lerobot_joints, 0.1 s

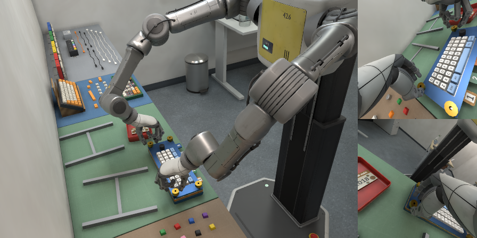R joints 80 27 -122 48 -38 82 21, 594 -152 69, 1 1 -100, -100 6 0, 30, tips 15 28 135, 25 74 135, 6 74 135, -11 44 71. L joints 85 46 -134 100 -14 -23 130, 603 130 71, -1 -2 -100, -84 55 -1, 30, tips 15 -28 134, 26 -74 135, 7 -74 135, -11 -44 71. Torso joints 850. Base. Camera 825 830 854, -29 -77 -57, -92 39 -7
{"right_j1.pos": 79.6, "right_j2.pos": 27.2, "right_j3.pos": -122.0, "right_j4.pos": 48.1, "right_j5.pos": -38.2, "right_j6.pos": 82.2, "right_j7.pos": 21.2, "right_grip.pos": 29, "right_thumb_x.pos": 14.7, "right_thumb_y.pos": 27.7, "right_thumb_z.pos": 134.7, "right_index_x.pos": 25.2, "right_index_y.pos": 73.6, "right_index_z.pos": 135.4, "right_middle_x.pos": 6.4, "right_middle_y.pos": 74.0, "right_middle_z.pos": 135.5, "right_ring_x.pos": -10.6, "right_ring_y.pos": 43.7, "right_ring_z.pos": 71.0, "left_j1.pos": 85.3, "left_j2.pos": 45.9, "left_j3.pos": -134.1, "left_j4.pos": 100.1, "left_j5.pos": -14.0, "left_j6.pos": -23.0, "left_j7.pos": 129.9, "left_grip.pos": 29, "left_thumb_x.pos": 14.8, "left_thumb_y.pos": -27.6, "left_thumb_z.pos": 133.9, "left_index_x.pos": 25.8, "left_index_y.pos": -73.8, "left_index_z.pos": 135.1, "left_middle_x.pos": 7.1, "left_middle_y.pos": -73.9, "left_middle_z.pos": 135.2, "left_ring_x.pos": -10.6, "left_ring_y.pos": -43.7, "left_ring_z.pos": 71.1, "t1.pos": 849.5, "forward.pos": 0.0, "left.pos": 0.0, "turn_left.pos": 0.0}

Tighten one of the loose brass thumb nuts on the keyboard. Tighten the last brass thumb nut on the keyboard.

{"right_j1.pos": 83.3, "right_j2.pos": 21.7, "right_j3.pos": -125.5, "right_j4.pos": 48.6, "right_j5.pos": -49.6, "right_j6.pos": 85.6, "right_j7.pos": 3.6, "right_grip.pos": 29, "right_thumb_x.pos": 14.4, "right_thumb_y.pos": 27.3, "right_thumb_z.pos": 134.7, "right_index_x.pos": 25.2, "right_index_y.pos": 73.6, "right_index_z.pos": 135.4, "right_middle_x.pos": 6.3, "right_middle_y.pos": 74.1, "right_middle_z.pos": 135.5, "right_ring_x.pos": -10.6, "right_ring_y.pos": 43.8, "right_ring_z.pos": 70.9, "left_j1.pos": 82.6, "left_j2.pos": 43.3, "left_j3.pos": -128.6, "left_j4.pos": 109.5, "left_j5.pos": 12.1, "left_j6.pos": -50.9, "left_j7.pos": 129.8, "left_grip.pos": 28, "left_thumb_x.pos": 14.9, "left_thumb_y.pos": -27.6, "left_thumb_z.pos": 133.9, "left_index_x.pos": 25.8, "left_index_y.pos": -73.2, "left_index_z.pos": 135.1, "left_middle_x.pos": 7.1, "left_middle_y.pos": -73.9, "left_middle_z.pos": 135.1, "left_ring_x.pos": -10.6, "left_ring_y.pos": -43.9, "left_ring_z.pos": 70.9, "t1.pos": 850.5, "forward.pos": 0.0, "left.pos": 0.0, "turn_left.pos": 0.0}
